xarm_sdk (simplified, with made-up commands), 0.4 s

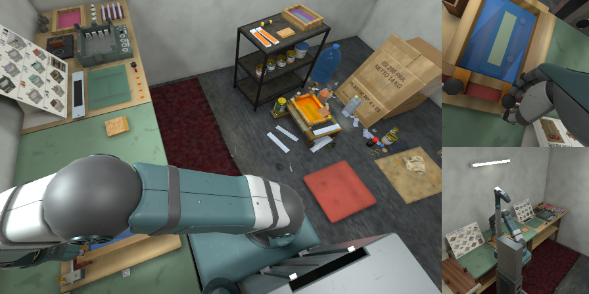R 209 569 93, 24 55 -80, -32 -73 -60, 35, tips 15 22 124, 24 71 126, 7 72 125. Base. Camera 2 150 766, 47 -18 -87, -35 -94 0
arm.set_servo_cartesian([209.2, 569.2, 92.7, -143.4, -0.1, -23.9])
arm.set_gripper_position(311)
arm.move_thumb(15.2, 21.6, 124.4)
arm.move_index(23.9, 71.4, 125.6)
arm.move_middle(6.8, 72.2, 125.4)
base.move(0.0, 0.0, 0.0)

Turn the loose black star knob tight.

arm.set_servo_cartesian([206.9, 569.4, 79.3, -143.4, 0.2, -24.0])
arm.set_gripper_position(313)
arm.move_thumb(15.4, 22.1, 124.6)
arm.move_index(23.9, 71.7, 126.0)
arm.move_middle(6.8, 72.3, 125.5)
